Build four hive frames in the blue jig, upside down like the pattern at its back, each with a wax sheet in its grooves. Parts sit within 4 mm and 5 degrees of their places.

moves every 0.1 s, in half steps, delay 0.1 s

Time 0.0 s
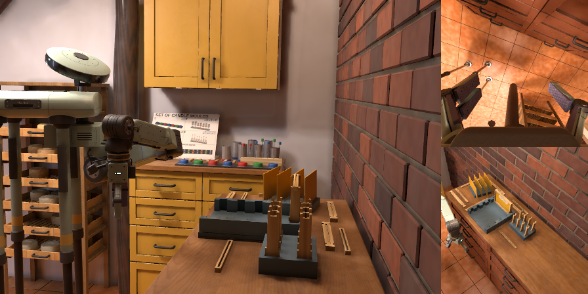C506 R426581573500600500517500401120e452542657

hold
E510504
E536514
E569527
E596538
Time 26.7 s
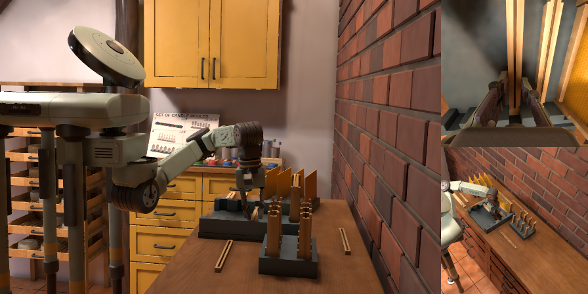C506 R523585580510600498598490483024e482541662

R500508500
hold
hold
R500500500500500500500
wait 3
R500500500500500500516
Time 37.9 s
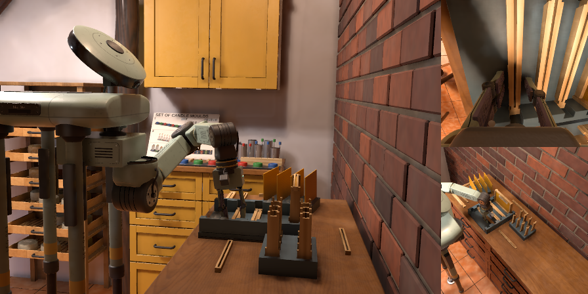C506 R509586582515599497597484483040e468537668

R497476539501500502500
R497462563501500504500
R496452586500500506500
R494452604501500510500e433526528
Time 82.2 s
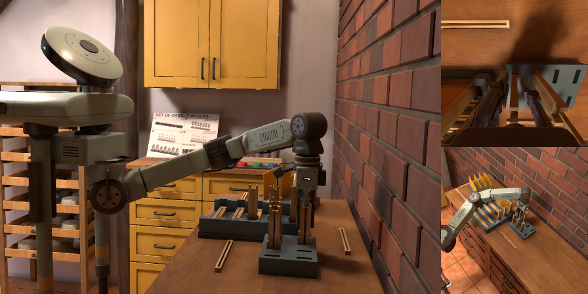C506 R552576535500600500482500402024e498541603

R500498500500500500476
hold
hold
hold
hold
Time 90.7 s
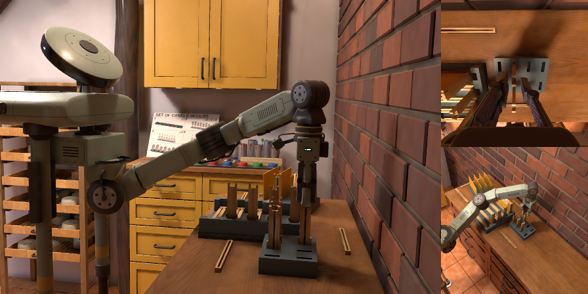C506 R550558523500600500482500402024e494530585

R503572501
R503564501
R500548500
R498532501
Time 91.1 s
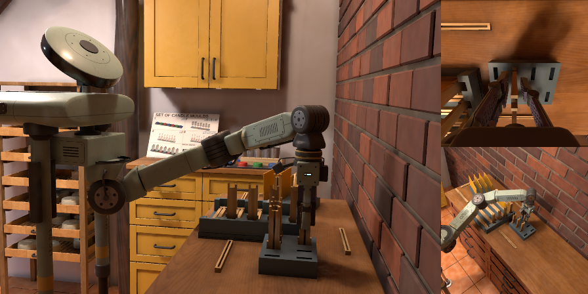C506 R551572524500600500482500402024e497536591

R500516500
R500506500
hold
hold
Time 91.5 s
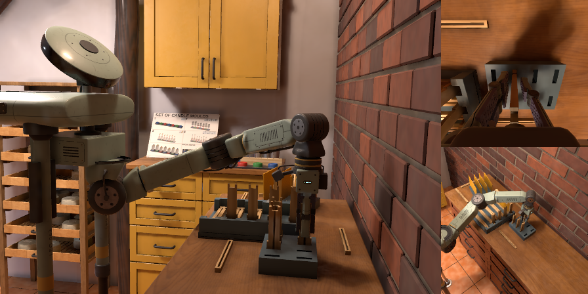C506 R550576524500600500482500402024e498539593

R500500500500500500476
hold
hold
hold
hold
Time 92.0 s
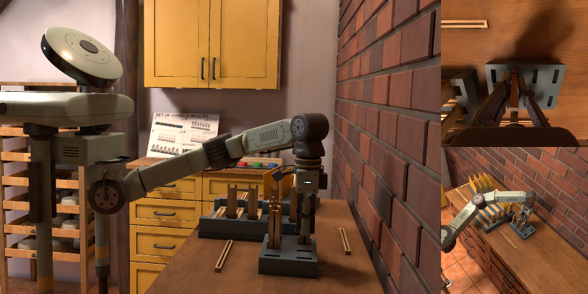C506 R550576524500600500482500402009e498539593

hold
hold
hold
R500488500
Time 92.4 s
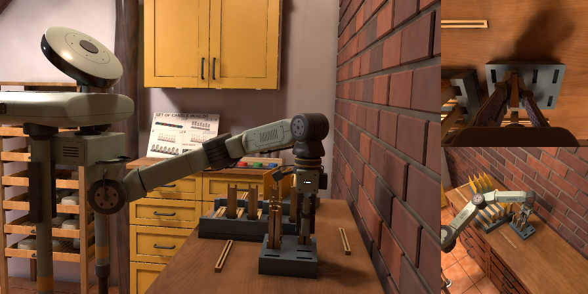C506 R550576524500600500482500402009e498539593

R500468500
R500450500
R500442500
R500452500
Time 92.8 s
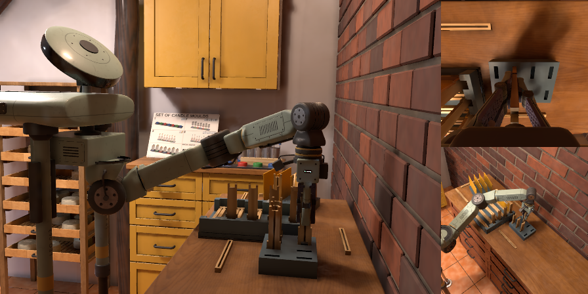C506 R550567524500600500482500402009e497536591

hold
R500496500
hold
hold
R503496521
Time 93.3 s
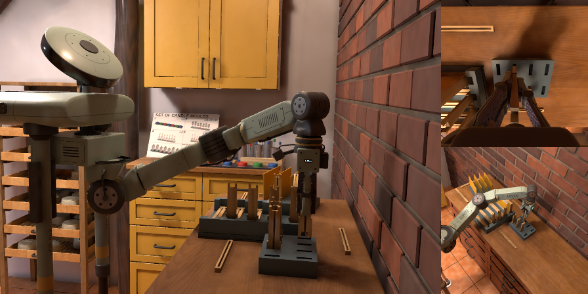C506 R550563524500600500482500402009e496533588

R504492548
R497486580e488484576
R481480598e480482599
R452480598
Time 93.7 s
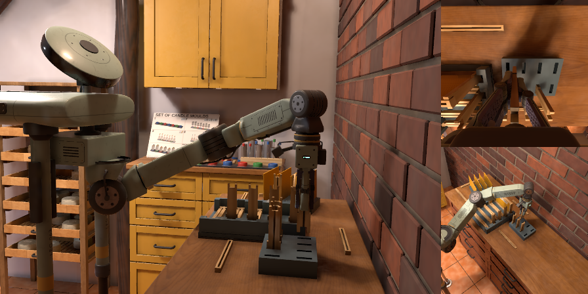C506 R550561533500600500482500402009e495531597

R423484584
R401488560
R386492534
R379498513
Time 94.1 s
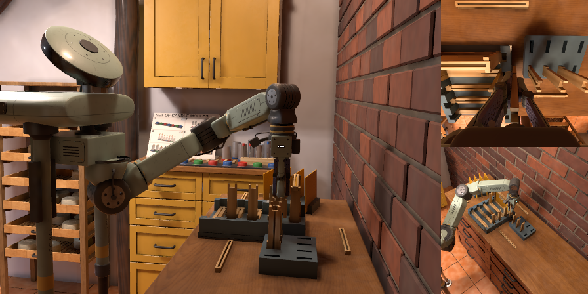C506 R535558551501600500482500402009e487528622

R380500503e462484547
R381500505e460484543
R379500513e461490545
R398502530e462500551
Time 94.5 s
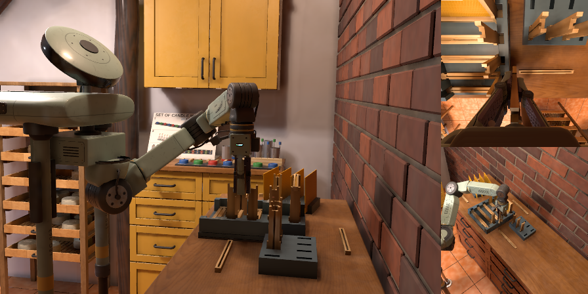C506 R509558554501600500482501402009e478525634

R419504548
R460504568
R498506586
R536510597e469544559
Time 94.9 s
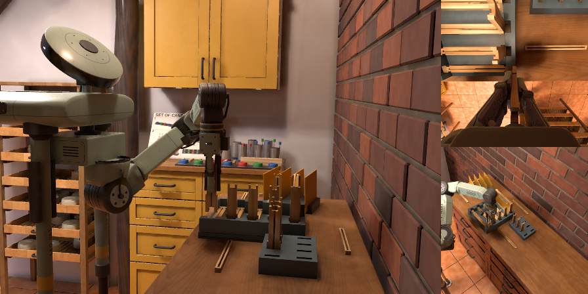C506 R492558564501600500482500402009e470527647

R561512596501498502500e469536547
R575514593e463514537
R580514590e472510527
R584514588e487518519
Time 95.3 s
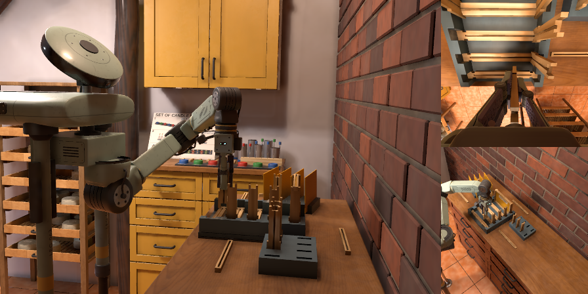C506 R503561585499600499483499401009e462534657

R584520584e485502511
R579522579e488498507
R569520569e499506503
R550518548
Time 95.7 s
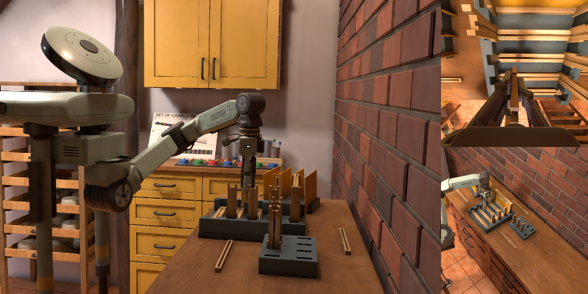C506 R521565603499600500483499401009e459536660

R535516529
R519508513
hold
hold
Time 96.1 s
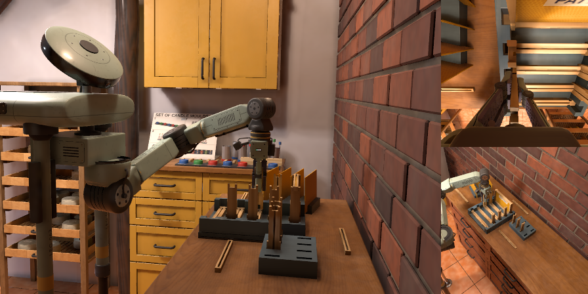C506 R529568611499600500483500401009e461538661

hold
R500500500
R501502502
R500506504
R499508503
R500510500
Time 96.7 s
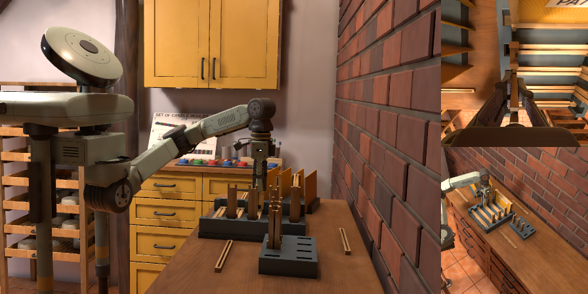C506 R529569611500600500483500401009e461539661

R500510500
R500510500
R500512500
R500512500
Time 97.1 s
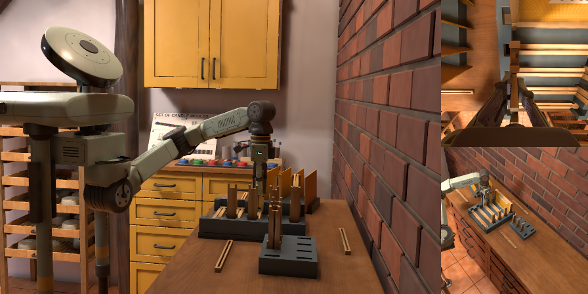C506 R529571611500600500483500401009e460540661

R500510500
R500508500
hold
hold
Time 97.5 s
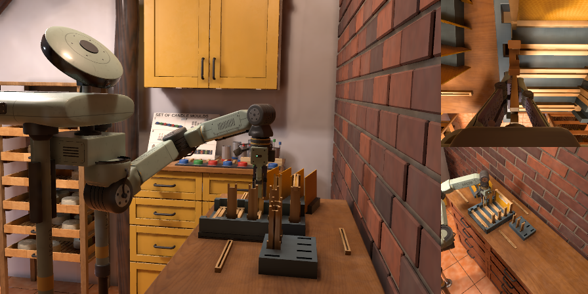C506 R529573611500600500483500401009e460541662

R500502500500500500515
hold
hold
hold
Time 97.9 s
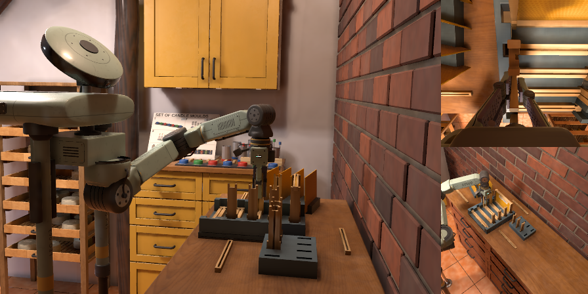C506 R529573611500600500483500401015e460541662

hold
hold
R489496504
R468492509
